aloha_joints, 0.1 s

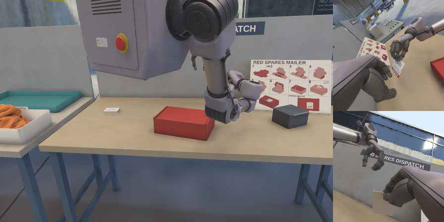R joints 25 -9 56 -89 53 93, 618 48 190, 31 77 -56, 50 37 79, 0, tips 15 40 124, 21 51 124, 5 54 126, -12 57 121, -29 50 109. L joints 42 13 79 -139 98 133, 600 179 262, -1 2 -100, -59 81 2, 31, tips 15 -24 125, 22 -69 125, 5 -70 125, -13 -70 122, -33 -71 109. Torso joints 505. Base. Camera -468 -539 520, 69 63 -37, 66 -75 -4
[0.735, 0.236, 1.373, -2.422, 1.718, 2.327, 0.33, 0.015, -0.024, 0.125, 0.022, -0.069, 0.125, 0.005, -0.070, 0.125, -0.013, -0.070, 0.122, -0.033, -0.071, 0.109, 0.431, -0.155, 0.975, -1.557, 0.925, 1.623, 0.00, 0.015, 0.040, 0.124, 0.021, 0.051, 0.124, 0.005, 0.054, 0.126, -0.012, 0.057, 0.121, -0.029, 0.050, 0.109, 0.505, 0.000, 0.000, 0.000]

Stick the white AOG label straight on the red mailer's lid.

[0.734, 0.236, 1.374, -2.420, 1.717, 2.328, 0.32, 0.015, -0.024, 0.125, 0.022, -0.070, 0.125, 0.005, -0.070, 0.125, -0.013, -0.071, 0.122, -0.033, -0.071, 0.109, 0.431, -0.155, 0.975, -1.557, 0.924, 1.622, 0.00, 0.016, 0.048, 0.121, 0.020, 0.044, 0.121, 0.005, 0.052, 0.125, -0.012, 0.056, 0.121, -0.029, 0.050, 0.109, 0.505, -0.050, 0.038, -0.054]
